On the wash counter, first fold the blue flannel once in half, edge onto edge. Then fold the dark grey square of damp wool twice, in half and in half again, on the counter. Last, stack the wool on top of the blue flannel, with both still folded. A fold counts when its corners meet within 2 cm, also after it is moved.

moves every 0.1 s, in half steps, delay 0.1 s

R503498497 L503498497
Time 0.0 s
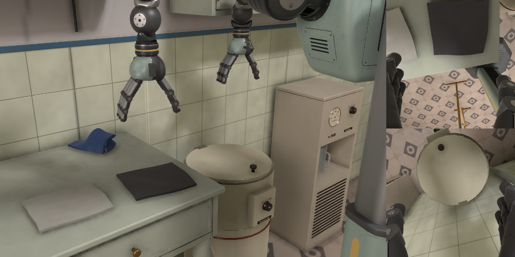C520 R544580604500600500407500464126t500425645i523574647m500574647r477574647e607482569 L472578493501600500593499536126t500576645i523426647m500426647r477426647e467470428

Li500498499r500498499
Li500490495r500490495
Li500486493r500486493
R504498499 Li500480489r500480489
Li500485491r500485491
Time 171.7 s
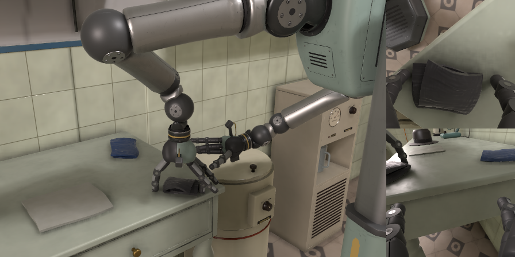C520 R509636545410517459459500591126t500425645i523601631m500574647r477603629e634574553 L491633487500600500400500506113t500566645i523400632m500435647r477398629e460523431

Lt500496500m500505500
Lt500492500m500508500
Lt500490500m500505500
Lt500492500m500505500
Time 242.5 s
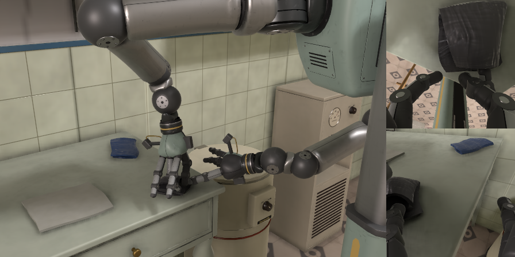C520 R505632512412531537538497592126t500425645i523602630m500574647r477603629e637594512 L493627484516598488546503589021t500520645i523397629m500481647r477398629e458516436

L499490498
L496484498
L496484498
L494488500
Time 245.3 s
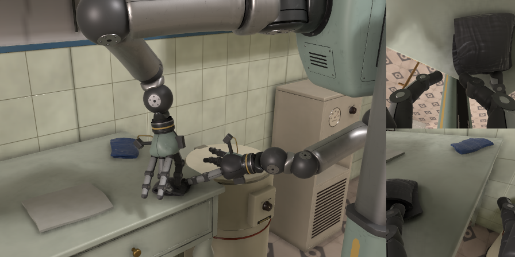C520 R505632512412531537538497592126t500425645i523602630m500574647r477603629e637594512 L487625479516598488546503589022t500521645i523397629m500481647r477398629e460514429

Rt500501501
hold
Lt500502500m500498500
L500492503t500505500m500495500
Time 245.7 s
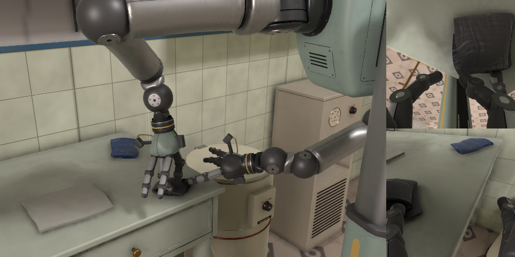C520 R505632512412531537538497592126t500424645i523602630m500574647r477603629e637594512 L487625479516598488546503589023t500521645i523397629m500481647r477398629e460514429

L498488507t500508500m500491500
L499486508t500511500m500489500
L500486506t500512500m500488500
Rt500501500 L498486507t500512500m500488500
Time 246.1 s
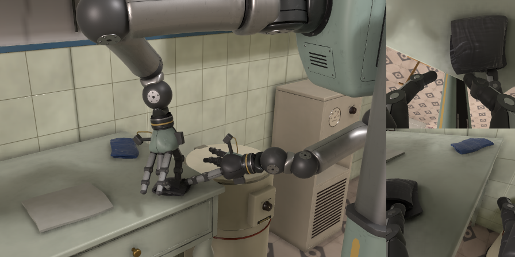C520 R505632512412531537538497592126t500425645i523602630m500574647r477603629e637594512 L487622481516598488546503589043t500531645i523397629m500470647r477398629e460514429

L499490508t500513500m500488500
L499492508t500513500m500488500
L499494508500502500500t500513500m500488500
L499496508500506500500t500513500m500488500
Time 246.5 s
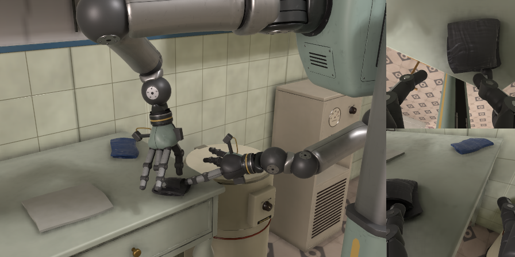C520 R505632512412531537538497592126t500425645i523602630m500574647r477603629e637594512 L486621483516598488546503589068t500543645i523397629m500457647r477398629e460514430

L499498508500508500500t500513500m500489500
L498498510499510498500m500492500
L499498511499512498500
L501498510500512497500
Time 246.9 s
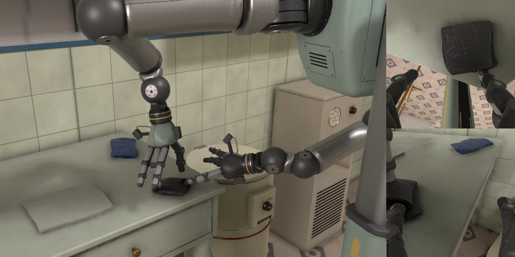C520 R505632512412531537538497592126t500425645i523602630m500574647r477603629e637594512 L485621485516598486552503585093t500556645i523397629m500445647r477398629e459514433

L501498510500512497500
L501500510500512500500
Rt500501500 L501500510500512500500
Rt500500501 L501498510499512498500
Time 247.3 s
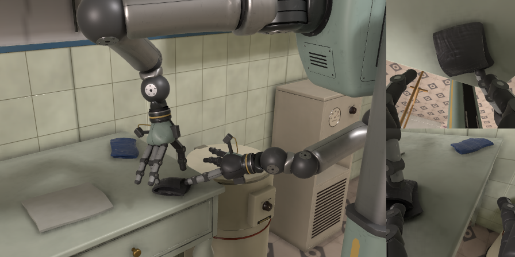C520 R505632512412531537538497592126t500425645i523602630m500574647r477603629e637594512 L485621487516597485560503580095t500557645i523397629m500444647r477398629e458515436

Rt500500501 L502498511499510498500
Rt500501500 L502500511499510498500
Rt500501500 L500500513500512500500
L502498514500512500500
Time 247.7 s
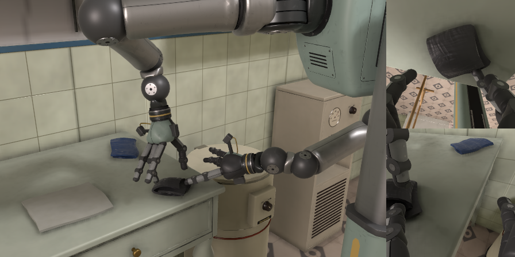C520 R505632512412531537538497592126t500425645i523602630m500574647r477603629e637594512 L485621490516597482567503574095t500558645i523397629m500444647r477398629e457516442

L503498513499512498500
L502500511499512498500
L502500514499510498500
Rt500500499 L502500514502510499500
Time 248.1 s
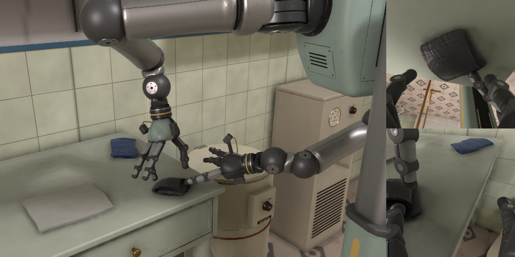C520 R505632512412531537538497592126t500424645i523602630m500574647r477603629e637594512 L484621493516597480573502568095t500558645i523397629m500444647r477398629e457517446

L502502514502512499500
L502502514499512498500
L503500513499510498500e498498528
L502500509500506500500
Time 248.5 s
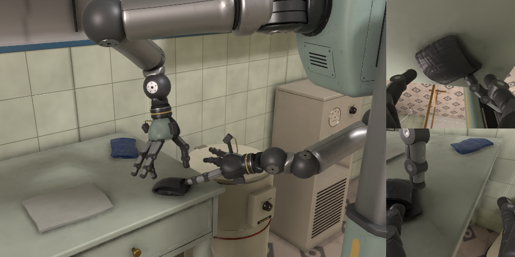C520 R505632512413531537539497592126t500424644i523602630m500574647r477603629e637594512 L484622497515597479579501562095t500558645i523397629m500444647r477398629e456517451

hold
Rt500500501 L503498497
hold
Rt500501501 L503500500500502500500
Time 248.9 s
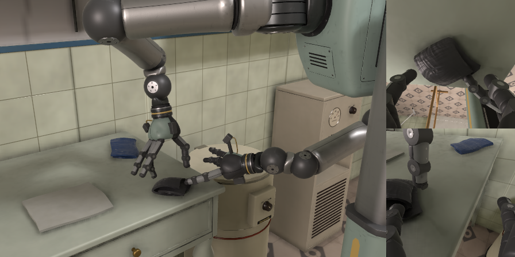C520 R505632512413531537539497592126t500424645i523602630m500574647r477603629e637594512 L484622497515597479579501561095t500558645i523397629m500444647r477398629e456517451

L498508504500504500500
Rt500501501 L494516505500508500500
L494520502500510500500
L494522502500510500500
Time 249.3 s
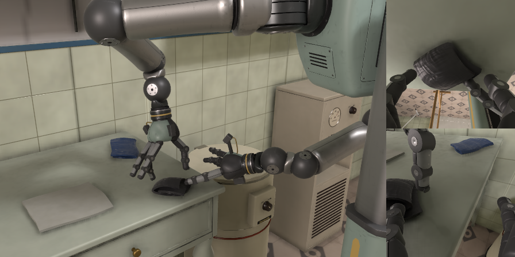C520 R505632512413531537538497592126t500424645i523602630m500574647r477603629e637594512 L483626498514597478582501557095t500558645i523397629m500444647r477398629e456518454

L498522501501508502500
Rt500501500 L502522499501506502500
L505522496
L503520495
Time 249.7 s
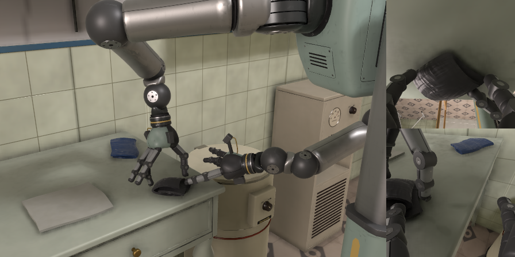C520 R505632512412531537538497592126t500425645i523602630m500574647r477603629e637594512 L483631498513597478585501553095t500558645i523397629m500444647r477398629e457520456

R502496499t500500499 L502512496
R502494499
R501496502
R500498506t500499500
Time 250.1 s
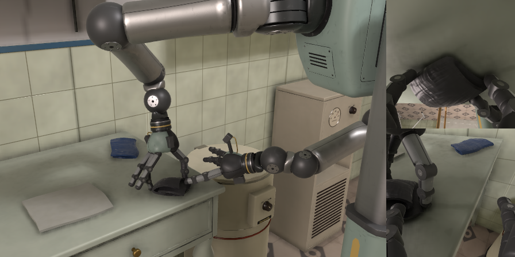C520 R505632512413531537538497592126t500425645i523602630m500574647r477603629e637594512 L483633498513597478585501553095t500558645i523397629m500444647r477398629e457521457

R499498508
R499496508
R499498508
R501498507t500501500
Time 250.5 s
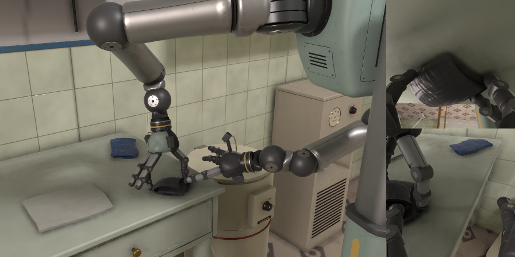C520 R505632514413531537538497592126t500424645i523602630m500574647r477603629e637594513 L483633498513597478585501553095t500558645i523397629m500444647r477398629e457521457

R501498507
R500498506t500502501
R500500503
hold
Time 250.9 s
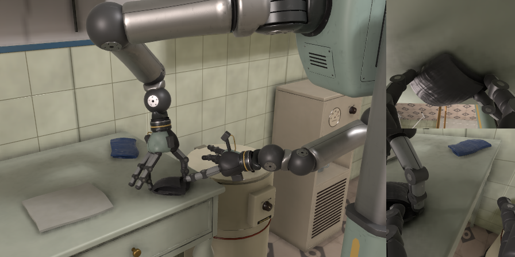C520 R504632515413531537538497592126t500424645i523602630m500574647r477603629e636594513 L483633498513597478585501553095t500558645i523397629m500444647r477398629e457521457

hold
hold
R511490498
R520482496 Lt500500499
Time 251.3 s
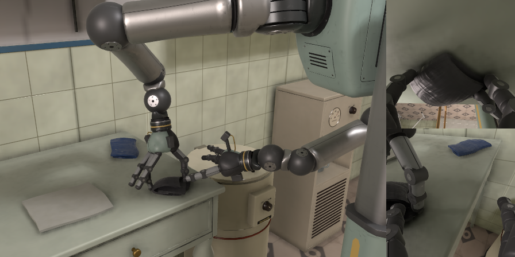C520 R504631515412531537538497592126t500425645i523602630m500574647r477603629e636594514 L483633498513597478585501553095t500558645i523397629m500444647r477398629e457521457

R528486489
R529490485t500499500e517500501
R528496481e513500500
R524500479
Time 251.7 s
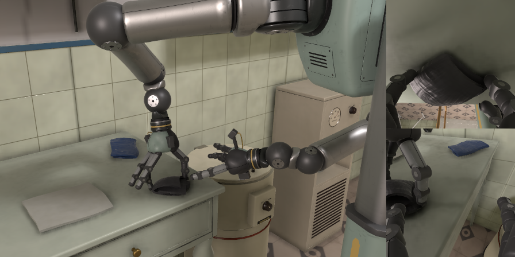C520 R510629513413531537538497592126t500424645i523602630m500574647r477603629e642594514 L483633498513597478585501553095t500557645i523397629m500444647r477398629e457520457

R522504473
R520506475
R520508472
R518508471
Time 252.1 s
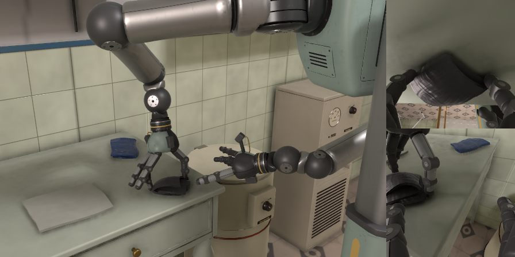C520 R514630508413531537538497592126t500424645i523602630m500574647r477603629e644595512 L483633498513597478585501553095t500558644i523397629m500444647r477398629e457521457

R510508472
R505510472
R501512470e486502481
R496512471
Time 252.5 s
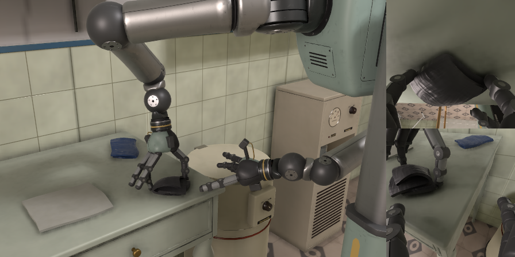C520 R516633502413531537538497592126t500424645i523602630m500574647r477603629e645596507 L483633498513597478585501553095t500558644i523397629m500444647r477398629e457521457

R497506481
hold
hold
hold
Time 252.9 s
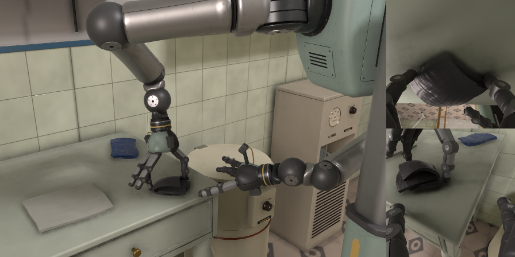C520 R515634499413531537538497592126t500424645i523602630m500574647r477603629e643596505 L483633498513597478585501553095t500558644i523397629m500444647r477398629e457521457

R490500495
R479500491502500499500
R477498491
R479500497
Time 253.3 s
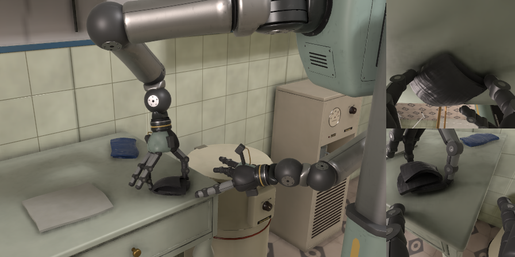C520 R511634498413531538538496592126t500424645i523602630m500574647r477603629e639596503 L483633498513597478585501553095t500558644i523397629m500444647r477398629e457521457

R481498503
R481498509 L504498499
R487498509
R491498508
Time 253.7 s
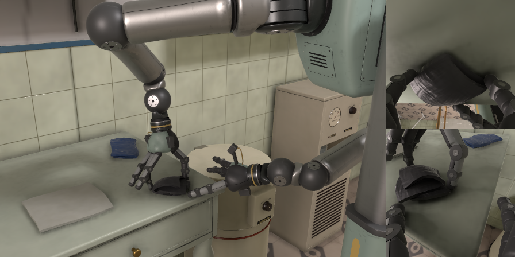C520 R507634499413531538538496592126t500424645i523602630m500574647r477603629e636595502 L483633498513597478585501553095t500558644i523397629m500444647r477398629e457521457

R495498507
R495498507
R494498505e488496508
R494498505
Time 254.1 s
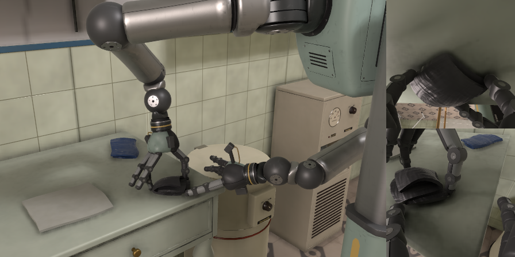C520 R505634501413531538538496592126t500424645i523602630m500574647r477603629e634595503 L483633498513597478585501553095t500558644i523397629m500444647r477398629e457521457

R497498503
hold
R512498492
R521498487
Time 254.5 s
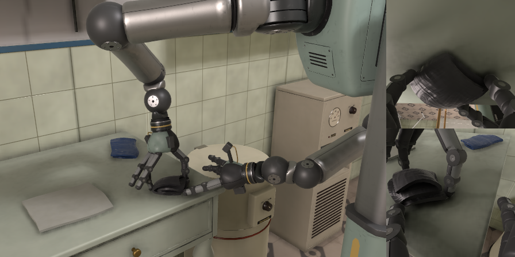C520 R505634501413531538538496592126t500424645i523602630m500574647r477603629e634595504 L483633498513597478585501553095t500558644i523397629m500444647r477398629e457521457

R522500483
R521500482
R520500480
R519500479
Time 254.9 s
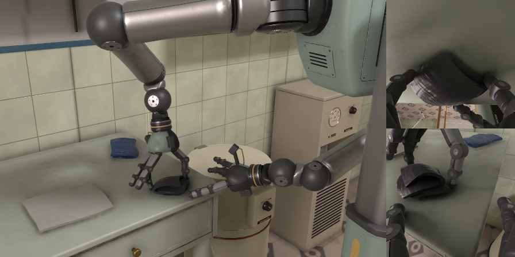C520 R509635497413531538538496592126t500424645i523602630m500574647r477603629e638595502 L483633498513597478585501553095t500558644i523397629m500444647r477398629e457521457

R517502480
R514504480t500500499
R511502485e497500497
hold
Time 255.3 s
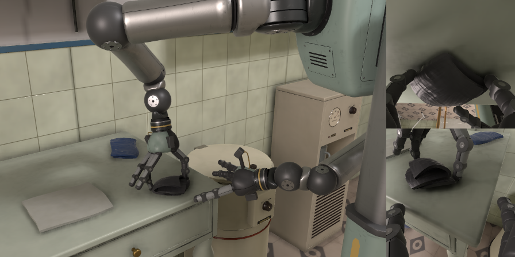C520 R512635493413531538538496592126t500425645i523602630m500574647r477603629e639596500 L483633498513597478585501553095t500558644i523397629m500444647r477398629e457521457

hold
hold
R516500491501498507500
R529502485503496513500
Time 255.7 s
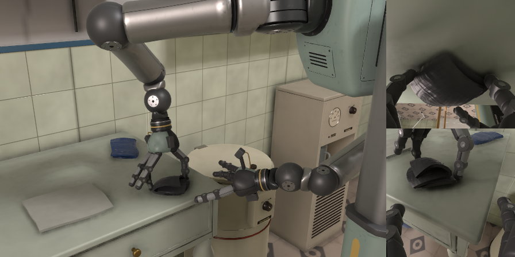C520 R513635493412530537538497592126t500424644i523602630m500574647r477603629e640596500 L483633498513597478585501553095t500558644i523397629m500444647r477398629e457521457

R538506486503496513500 L506498498
R538506489503496513500 L509498495
R536508490503494516500 L512498490
R536510493503492519500 L515498487
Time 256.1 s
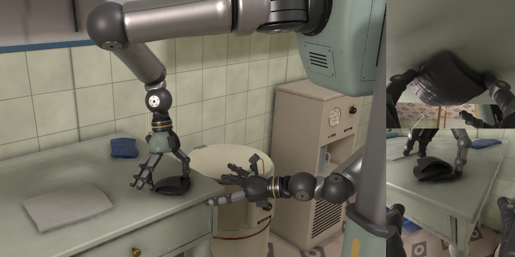C520 R521637490408519534535498594126t500424644i523602630m500574647r477603629e646597501 L484633497513597478585501553095t500558644i523397629m500444647r477398629e457521456

R536510498506490519500 L518498487
R537512500506490519500 L519498486
R537516503504490520500e512500511 L521498484
R534514502503490519500e507500508 L522498483
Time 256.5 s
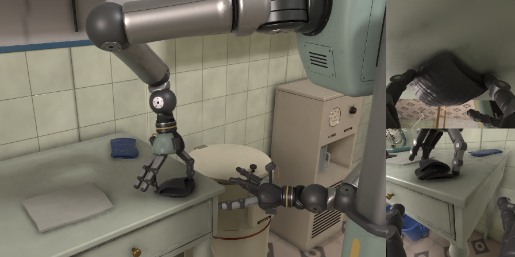C520 R528639490404505528528500596126t500424644i523602630m500574647r477603629e650597503 L488633494513597478585501553095t500558644i523397629m500444647r477398629e457521454

R521508503502494511500e503500503 L520498483
L520498483
R502498499 L520498483
L521498484
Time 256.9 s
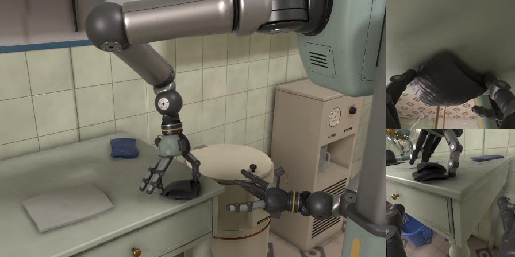C520 R531640490403500525525500597126t500424644i523602630m500574647r477603629e651597504 L492633490513597478585501553095t500558644i523397629m500444647r477398629e457521453

L519498486
L516498488
L512500490
L509500492
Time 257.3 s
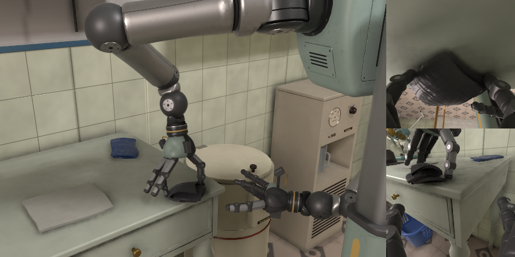C520 R531641490403500525525500597126t500424644i523602630m500574647r477603629e651597504 L495633488513597478585501553095t500558644i523397629m500444647r477398629e457521452

L506498495
Lt500500501
hold
hold
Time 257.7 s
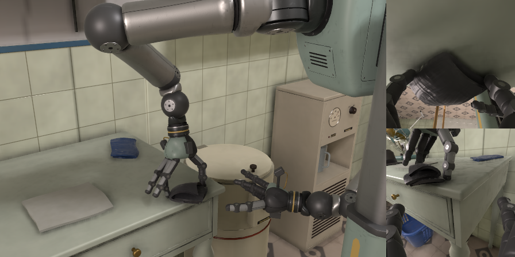C520 R531641490403500525525500597126t500424644i523602630m500574647r477603629e651597504 L495633487513597478585501553096t500558645i523397629m500444647r477398629e457521451

Re506502489
Re522502473
R503498497e531502463
Re530500458
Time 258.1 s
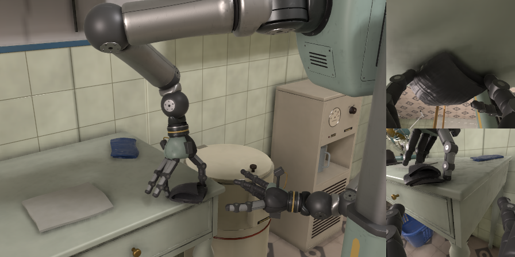C520 R530640490403500526526500597126t500424644i523602630m500574647r477603629e655597499 L495633487513597478585501553096t500558645i523397629m500444647r477398629e457521451

Re529498457
Re525496455 Lt500500499
Re520496453
Re518494453
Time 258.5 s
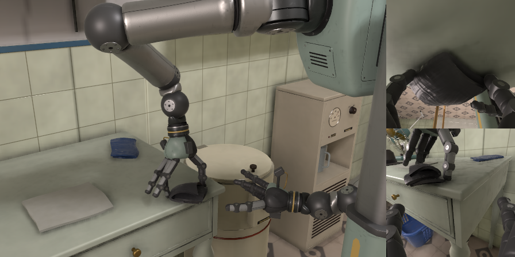C520 R530640490403499526526500597126t500424644i523602630m500574647r477603629e660596491 L495633487513597478585501553095t500557645i523397629m500444647r477398629e457521451

Re513494451
Re508492451
Re503490452
Re499490453
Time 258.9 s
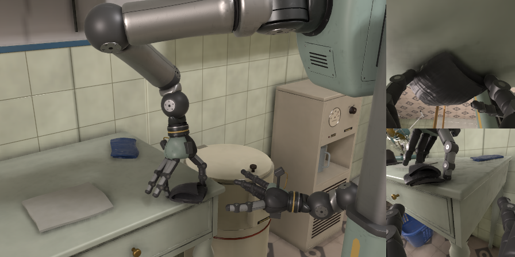C520 R531640490403500525525500597126t500424644i523602630m500574647r477603629e663594478 L495633487513597478585501553096t500558644i523397629m500444647r477398629e457521451

Re496488453
Re491488453
R503500497503500500500e489488459
R506504492516496500500e494498490
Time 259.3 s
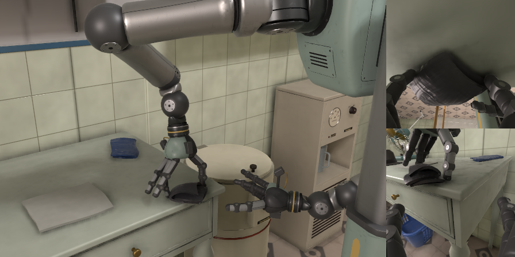C520 R531641490403499525525499597126t500424644i523602630m500574647r477603629e662592469 L495633487513597478585501553096t500558644i523397629m500444647r477398629e457521451

R507508486528490499500
R508510485536488498500
R508510485536488498500
R507508483537488500500
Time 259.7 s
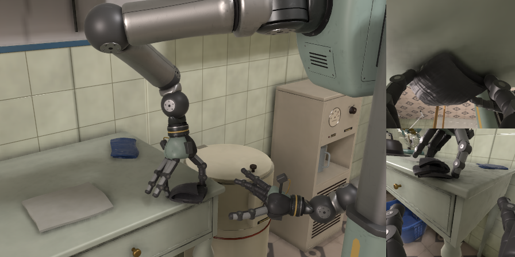C520 R532642487402495517518476595126t500424644i523602630m500574647r477603629e663593474 L495633487513597478585501553096t500558644i523397629m500444647r477398629e457521451

R507510483537486500500
R505510485536486498500
R504510486536488498500
R504510486537488500500
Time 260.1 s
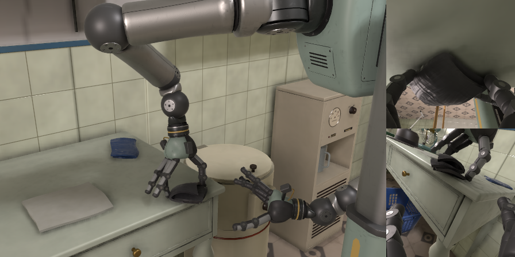C520 R533645483400493506509450586126t500424644i523602630m500574647r477603629e663595482 L495633487513597478585501553096t500558644i523397629m500444647r477398629e457521451

R502510487537488500500
R502510487535490501500
R498510486536490505500
R496510483536492508500
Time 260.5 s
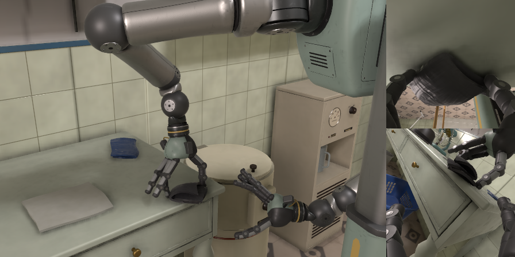C520 R532647480400491496503428570126t500424644i523602630m500574647r477603629e660596490 L495633487513597478585501553096t500558644i523397629m500444647r477398629e457521451

R490510482536494508500
R486510483536492508500
R483512483535492507500
R480510480535494507500 Lt500500501
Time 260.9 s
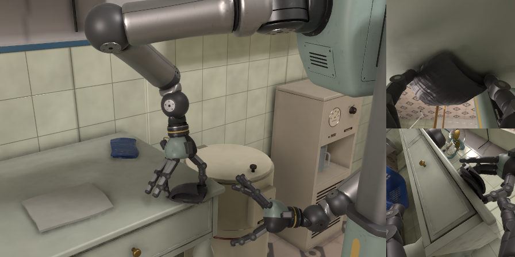C520 R529650477402487488505412548126t500424644i523602630m500574647r477603629e652597494 L495633487513597478585501553096t500558644i523397629m500444647r477398629e457521451

R477512480536494508500
R476512481538492507500
R477510483535492507500
R487504491521496506500
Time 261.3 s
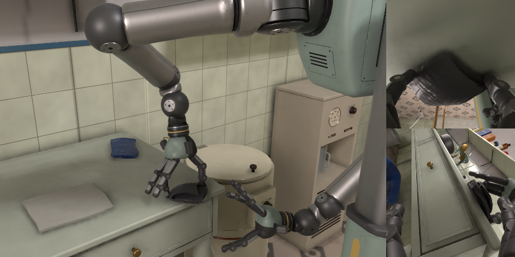C520 R524653472403486479509403523126t500424644i523602630m500574647r477603629e642596497 L495633487513597478585501553096t500558645i523397629m500444647r477398629e457521451

R496500495
hold
hold
hold
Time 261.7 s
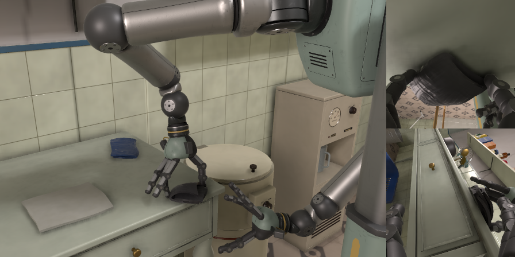C520 R523653472404486478510402519126t500424644i523602630m500574647r477603629e640596497 L495633487513597478585501553096t500558645i523397629m500444647r477398629e457521451

Lt500500499
R502500499e492498509
Re486498512
Re485496507
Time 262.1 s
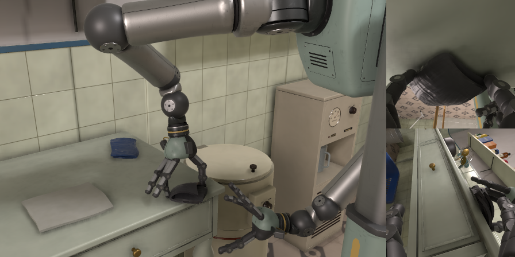C520 R523653472404486478510402520126t500424644i523602630m500574647r477603629e640596498 L495633487513597478585501553096t500558645i523397629m500444647r477398629e457521451

Re484496503
Re483494502
R507496502495504497500e498498504 L504498499t500500501
R518490508481508493500 L506498498
